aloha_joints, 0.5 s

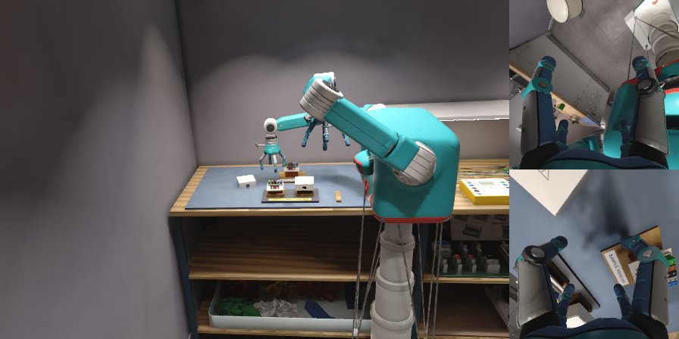R joints 53 67 -55 61 -95 82 -15, 508 -542 111, 0 1 -100, -95 -30 0, 98, tips 0 -56 123, 55 0 123, 0 55 123, -55 0 123. L joints 125 27 -74 100 -50 115 9, 270 60 426, 1 50 -87, -1 -87 -50, 126, tips 0 73 123, 73 0 123, 0 -73 123, -73 0 123. Torso joints 536. Base. Camera 334 1370 864, 13 -92 -37, -99 -11 -7
[2.178, 0.470, -1.295, 1.740, -0.876, 2.008, 0.164, 1.00, 0.000, 0.073, 0.123, 0.073, 0.000, 0.123, 0.000, -0.073, 0.123, -0.073, 0.000, 0.123, 0.931, 1.176, -0.955, 1.066, -1.653, 1.438, -0.258, 0.77, 0.000, -0.056, 0.123, 0.055, 0.000, 0.123, 0.000, 0.055, 0.123, -0.055, 0.000, 0.123, 0.536, 0.000, 0.000, 0.000]

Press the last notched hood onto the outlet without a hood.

[2.181, 0.470, -1.293, 1.745, -0.871, 2.006, 0.171, 1.00, 0.000, 0.073, 0.123, 0.073, 0.000, 0.123, 0.000, -0.073, 0.123, -0.073, 0.000, 0.123, 0.929, 1.182, -0.954, 1.077, -1.650, 1.439, -0.254, 0.78, 0.000, -0.056, 0.123, 0.056, 0.000, 0.123, 0.000, 0.055, 0.123, -0.055, 0.000, 0.123, 0.536, 0.118, 0.000, 0.000]
